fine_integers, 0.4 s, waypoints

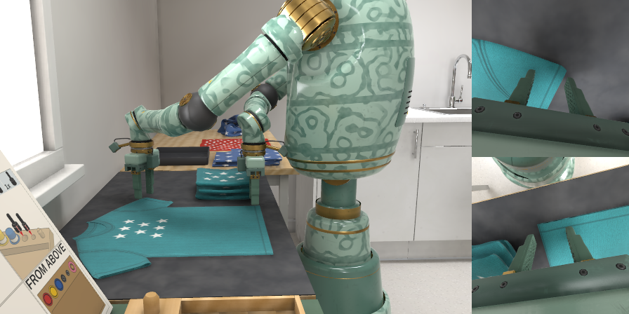R 211 118 834, -1 0 -100, -43 90 0, 49. L 534 172 830, -1 1 -100, 0 -100 -1, 49. Base. Camera -193 1213 1180, 38 -90 -20, -92 -38 -1
21066,11766,83353,6851,-30587,-25,4899,53426,17209,82952,-31327,-77,99,4900,0,0,0

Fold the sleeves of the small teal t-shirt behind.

21073,11842,81842,6975,-30548,-185,4899,53432,17317,81378,-31284,-76,-30,4900,2,-7,-3
